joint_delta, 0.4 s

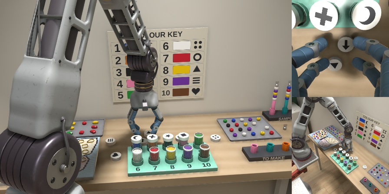R joints 33 22 124 -1 34 -120, 676 -240 61, 0 -1 -100, 3 100 -1, 36, tips 19 -26 146, 18 26 147, -18 26 146, -18 -26 147. Torso joints 345. Camera -155 -170 537, 92 -8 -39, -10 -99 -3

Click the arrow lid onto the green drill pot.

R485521507505471510501t500500500i500500500m500500500r500500500
